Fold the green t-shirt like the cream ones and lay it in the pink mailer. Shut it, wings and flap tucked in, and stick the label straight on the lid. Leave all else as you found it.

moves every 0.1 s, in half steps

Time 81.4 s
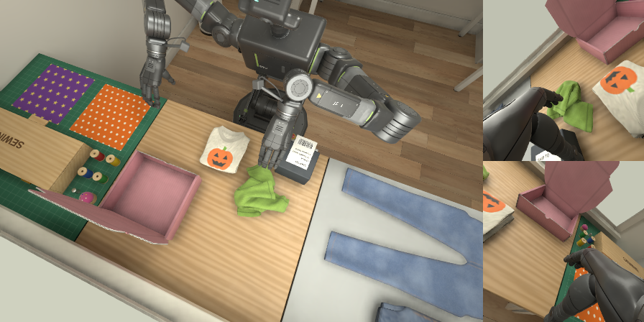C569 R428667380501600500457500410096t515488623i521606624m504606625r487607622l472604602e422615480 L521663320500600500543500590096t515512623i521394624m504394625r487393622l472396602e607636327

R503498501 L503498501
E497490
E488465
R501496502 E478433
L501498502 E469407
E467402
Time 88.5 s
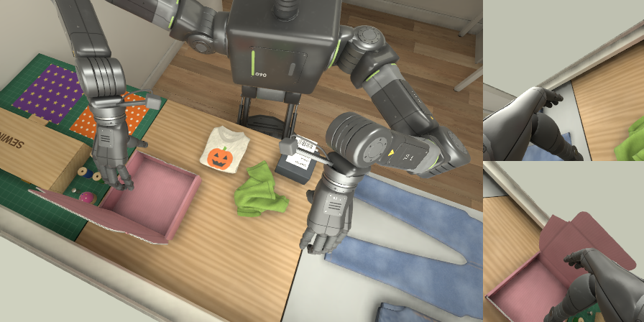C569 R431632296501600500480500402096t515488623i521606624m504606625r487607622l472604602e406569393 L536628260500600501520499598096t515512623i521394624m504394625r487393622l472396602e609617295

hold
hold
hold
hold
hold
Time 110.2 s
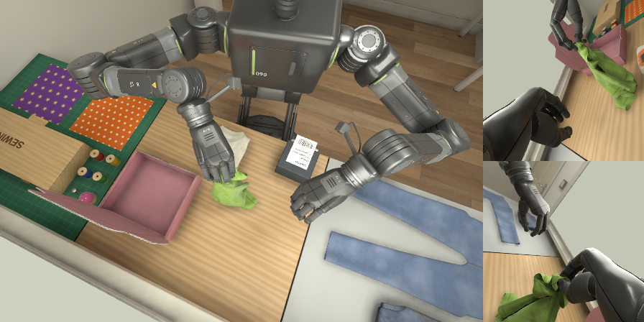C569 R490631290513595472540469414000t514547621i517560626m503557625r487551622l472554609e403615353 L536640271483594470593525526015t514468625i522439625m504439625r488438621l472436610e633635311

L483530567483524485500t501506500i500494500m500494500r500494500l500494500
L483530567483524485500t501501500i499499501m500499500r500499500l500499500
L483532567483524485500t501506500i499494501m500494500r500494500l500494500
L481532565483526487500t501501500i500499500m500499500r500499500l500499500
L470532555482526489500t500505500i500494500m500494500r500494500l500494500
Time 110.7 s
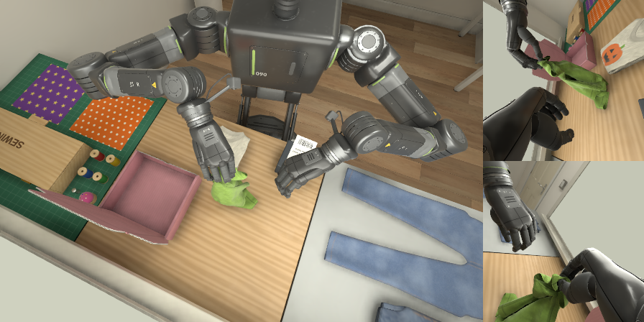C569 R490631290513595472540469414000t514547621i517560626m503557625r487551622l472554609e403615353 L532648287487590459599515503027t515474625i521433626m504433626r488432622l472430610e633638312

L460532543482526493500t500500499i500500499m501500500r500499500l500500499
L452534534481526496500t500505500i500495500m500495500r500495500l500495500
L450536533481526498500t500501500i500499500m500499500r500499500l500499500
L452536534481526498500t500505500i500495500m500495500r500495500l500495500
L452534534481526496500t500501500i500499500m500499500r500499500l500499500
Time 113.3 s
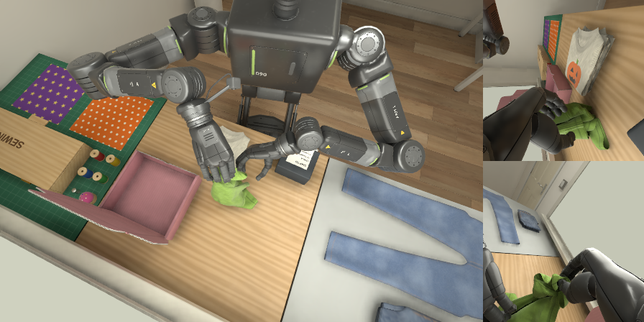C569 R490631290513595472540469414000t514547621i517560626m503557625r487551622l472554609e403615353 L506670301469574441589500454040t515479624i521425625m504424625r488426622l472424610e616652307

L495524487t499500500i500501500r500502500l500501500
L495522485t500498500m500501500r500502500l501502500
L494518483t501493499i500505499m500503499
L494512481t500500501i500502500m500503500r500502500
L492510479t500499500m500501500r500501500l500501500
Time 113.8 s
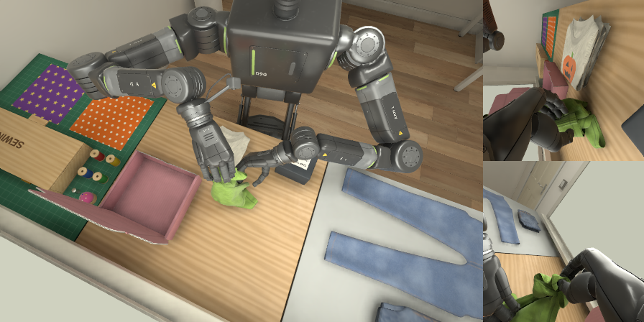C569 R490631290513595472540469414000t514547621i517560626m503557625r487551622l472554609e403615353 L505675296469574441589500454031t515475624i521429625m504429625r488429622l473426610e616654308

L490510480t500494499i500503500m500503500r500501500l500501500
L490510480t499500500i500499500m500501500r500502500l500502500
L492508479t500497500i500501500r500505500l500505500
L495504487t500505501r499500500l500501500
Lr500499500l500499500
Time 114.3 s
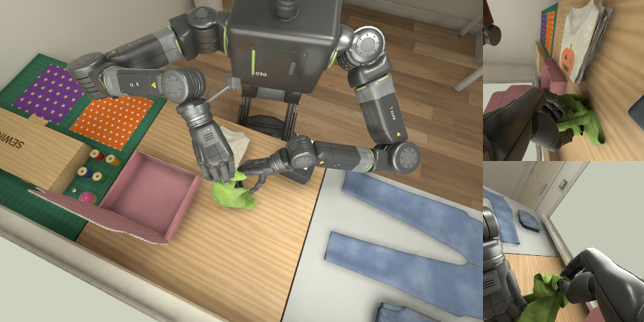C569 R490631290513595472540469414000t514547621i517560626m503557625r487551622l472554609e403615353 L503677292469574441589500454029t515474624i521430625m504430625r487431622l473429610e614654307

hold
hold
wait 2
L500500500t500498500m500501500r500502500l500501500
L500500498t500495500i500503500m500505500r500505500l500504500
L499502496l500505500
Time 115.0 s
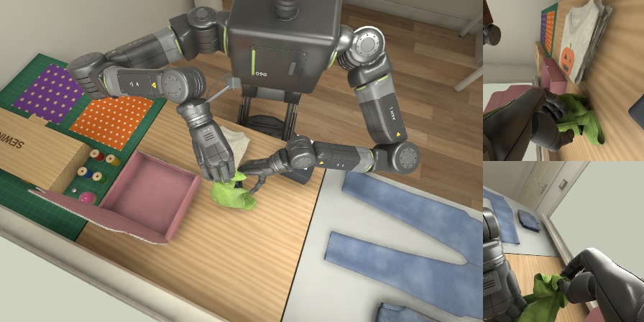C569 R490631290513595472540469414000t514547621i517560626m503557625r487551622l472554609e403615353 L502678291469574441589500454028t515474624i521431625m504431625r488432622l473429610e614654307

Li500504500m500504500
Li500499500m501500500r500502500l500503500
L500498502t500494499i500501500m500501500r500503500l500504500
Lt501485496i500506499m500504499r500503500
Lt502476491i499512497m500507498
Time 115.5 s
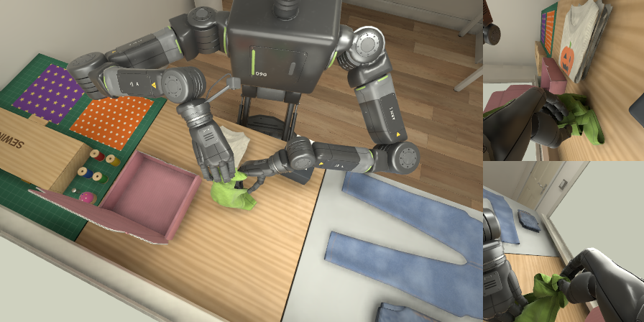C569 R490631290513595472540469414000t514547621i517560626m503557625r487551622l472554609e403615353 L502678291469574441589500454010t516462622i521437624m504437625r488438622l472436610e614654307

Lt503476490i499514496m500508497r500503500l500502500
Lt501487494i500508497m500505498r500503500l500503500
Lt502488495i500509497m500504499r500503500
Li500510497r500502500l500502500
Lt502482491i499513495m500505498r500502500l500502500
Lt502481490i499515495m500506498r500502500l500502500
Lt502480489i499516494r500502500l500502500
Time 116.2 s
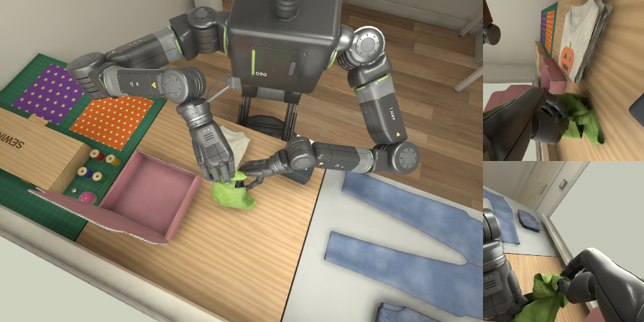C569 R490631290513595472540469414000t514547621i517560626m503557625r487551622l472554609e403615353 L502678291469574441589500454000t516452620i520440624m504444623r488443622l472441610e614654307

Lt503480489r500502500l500502500
Lt503479489i500517494m501506498r500502500
Li500518494l500502500
Lt503479488
Lt502478488i498519493m500507498r500502500l500502500
Lm500507497
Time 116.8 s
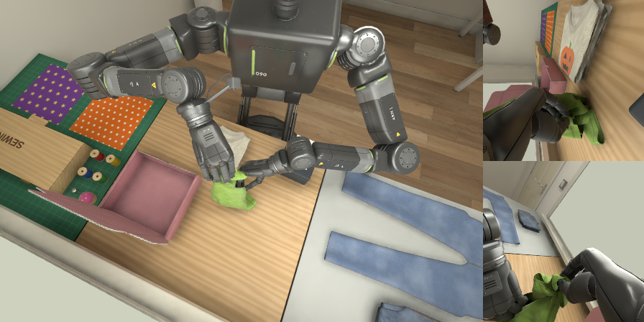C569 R490631290513595472540469414000t514547621i517560626m503557625r487551622l472554609e403615353 L502678291469574441589500454000t517452620i521440625m504446624r488446622l472444610e614654307

hold
Lt503477487i499520492m501507497r500501500l500501500
hold
Li500520492r500501500
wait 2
Ll500501500
R500498500 L502496502500498500500
R497500495 L511488502502496500500
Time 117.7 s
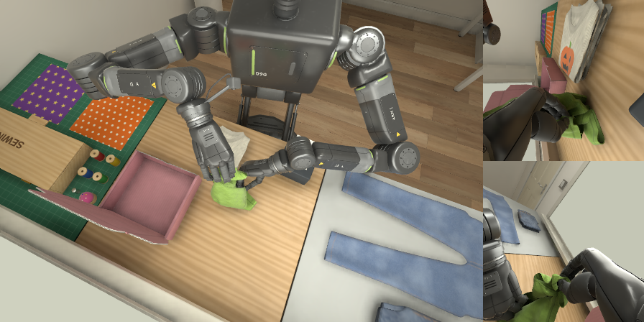C569 R490631290513595472540469414000t514547621i517560626m503557625r487551622l472554609e403615353 L502678291469574441589500454000t517452620i520440625m505446624r488447622l472446610e614654307

R494502489 L519478502502494500500
R493502487 L525472501502494498500
R495502487 L523472503502494498500
R493502487 L523474501504494499500
R495504485 L527472501506492499500
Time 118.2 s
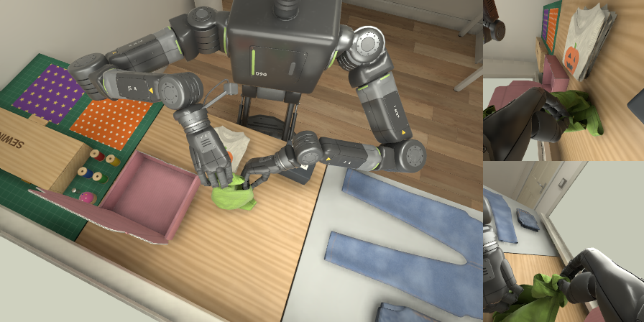C569 R489632287513595472540469414000t514547621i517560626m503557625r487551622l472554609e403616353 L507673291473576441591500458000t517452620i520440625m505446624r488448622l472446610e617652307

R498510478500502500500 L533468493508488498500e524472499
R502518471502504502500 L540464486510486498500
R505522466502504502500 L545464481512486500500
R506522468502504502500 L545464481514486499500
R505520466500504502500 L545462481514484499500
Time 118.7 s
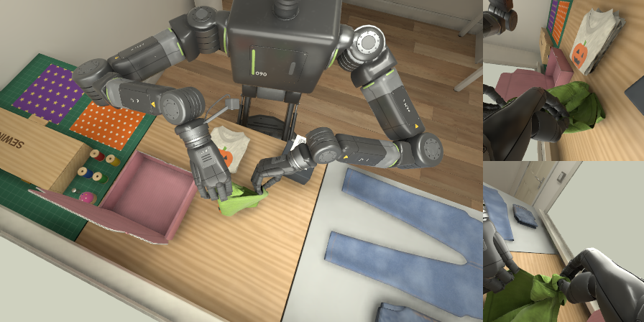C569 R489636279512596473538470412000t514547621i517560626m503557625r487551622l472554609e406618350 L517665288480581445595502469000t517452620i520440625m505446624r488448622l472446610e623645308

R504520469502506502500 L543462481512484500500
R504520469 L543462481512484500500
R502520469502506500500 L545462481512486500500
R503520467 L545462481514486499500
R503522467502504502500 L545464481514486499500
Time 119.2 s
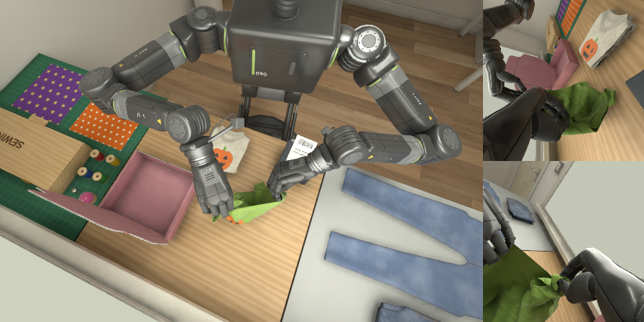C569 R489642271511596474535472410000t514547621i517560626m503557625r487551622l472554609e409620345 L528656283487587453598505481000t517452620i520440625m505446624r488448622l472446610e630638310

R503522467502504502500 L543464481512484500500
R502518471500506502500 L540468484510486498500
R501510484 L525478491506490499500
hold
R496498503500500500500
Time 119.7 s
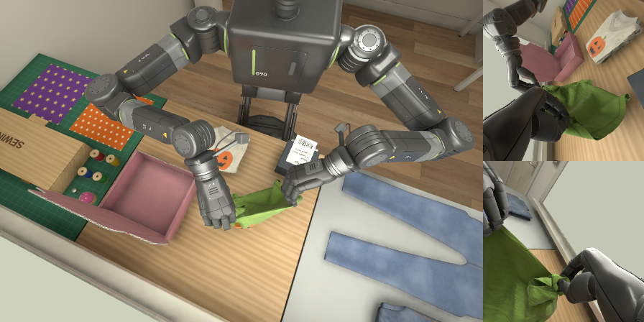C569 R490646265509596475532474409000t514547621i517560626m503558625r487551622l472554609e412622341 L536651280491591458599505491000t517451620i520440625m505446624r487446623l472445610e634634312

L500498502500500500500
hold
L500498502
hold
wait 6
R500504490500502500500 L505500483504492501500
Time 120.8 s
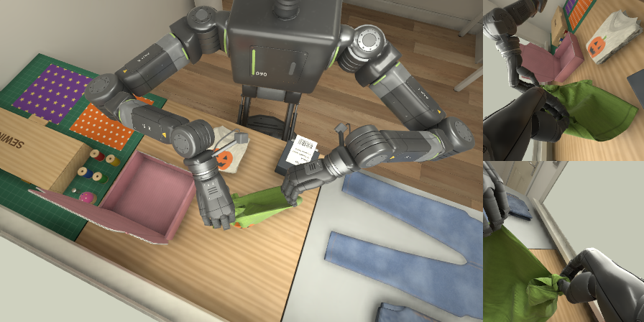C569 R490646266509597475533474409000t514547621i517560626m503558625r487551622l472554609e412622342 L535651280491591459599505491000t517451620i520440625m505446624r487446623l472445610e634634311

R502508479 L508504462511486502500
R504514471500502500500e513500485 L510508449515480503500
R504514471500502500500 L510508449515480503500
R503514473500504500500 L510508449515480505500m500508496
R501512473498504500500 L510506449515480505500
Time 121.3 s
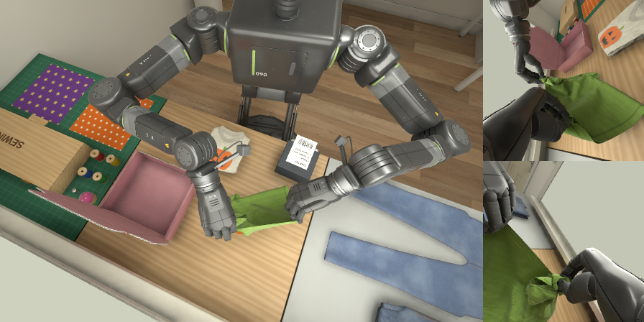C569 R490649260509597476531474408000t514547621i517560626m503558625r487551622l472554609e415623338 L537653270494594467600507503000t517451620i520440625m504446624r487445623l472446610e632635310

R503512473498504500500 L510506449515478503500t503477487r501507497
R502514471 L512506449515478503500
R503514473500504500500 L512508449515480503500
R501516473 L512508449515480503500i500521492
R500518471500504500500l500499500 L513512452511482504500
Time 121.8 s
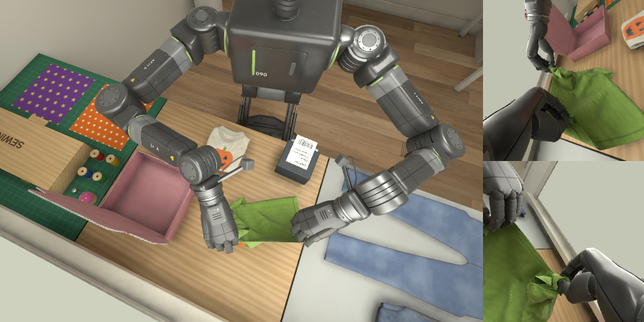C569 R491652253508597475529474408000t514547621i517560626m503558625r487551622l472554609e419625335 L540655258496598479598509520000t517451620i520440625m504446624r488446622l472446610e628635307

R500522471500504500500 L515518452509482506500
R500526471500506502500i503477490m501490495 L517524454507484507500l500501500
R502526471498506502500 L517524452507482507500m501508496e495506497
R502526471498506500500 L517524454507484507500
R500526471 L517524454507484507500t502477487
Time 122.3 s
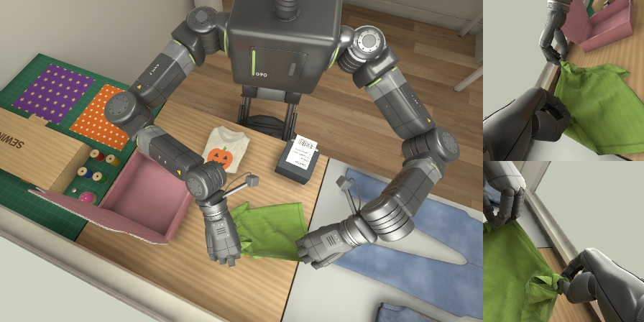C569 R493659244507597475525474407000t513547621i516560626m503559626r487551622l472553609e424628331 L543661245493599487593511535000t518451620i522440626m504446624r488445622l472447610e626637306

R498526470500506500500 L517522454507484507500
R500526471500506502500 L517522454507482507500
R500528471500506502500 L519524453507482507500
R499526474e522506487 L519524455505484505500
R494518483e513502493 L514516471503488504500
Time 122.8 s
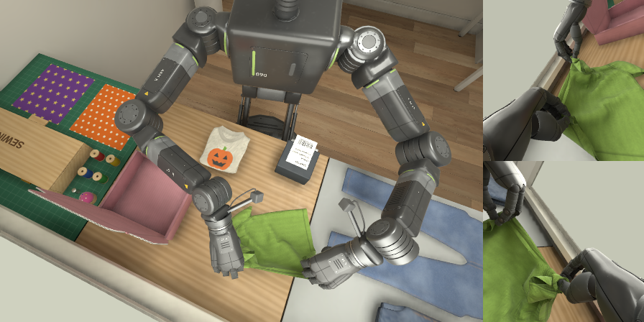C569 R494665238506597475523474406000t514547621i517560626m504559626r487551622l472553609e429631328 L545667236488599493588514545000t518451621i522440626m504446624r488445623l472447610e622640305

R493506493498504500500 L509504486
hold
hold
R490498502500502502500
hold
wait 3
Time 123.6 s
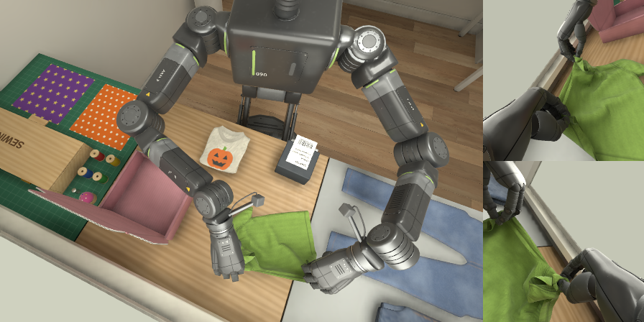C569 R495667236506596474522474406000t514547621i517560626m504560626r487551622l472553609e430631327 L546668233488599493587514548000t518451621i522440626m504446624r488445623l472447610e621640305

R497502496 L507502496495506495500
R502504491498502500500 L509506492490516490500
R506508489 L510510488487520488500
R508508488 L508510488487522488500
R508508490498500500500 L508510488487522488500
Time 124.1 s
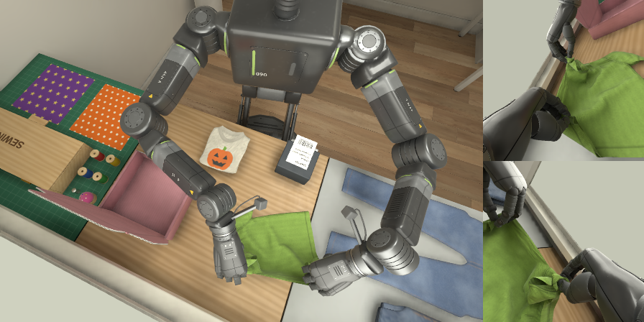C569 R497668233506596474521473406000t514547621i517560626m504559626r487551622l472553609e433632326 L547670231493599488593511535000t518451621i522440626m504446624r488445622l472447610e619640304

R510508490496500501500 L506510489487524488500
R510508490 L506510491487522488500
R510510488496502501500 L506512491485522489500
R509514484 L510516488482524491500
R511522482496502499500 L511522485480524494500
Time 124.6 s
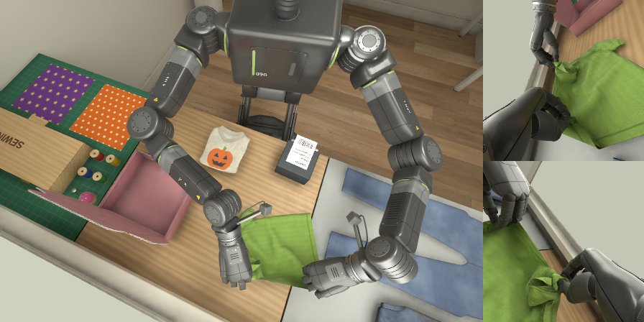C569 R500671230506596471521471407000t514547621i516560626m504559626r487551622l472553609e437634324 L548674227498597477599506515000t517450620i523440626m504446624r488448622l472447610e616640302

R510526478496504499500 L513526483479524496500
R510528478 L515528483479524498500
R510524478498504498500 L515526483477524499500
R510524480496504499500 L515526485477524499500
R510526480 L513526485479524498500
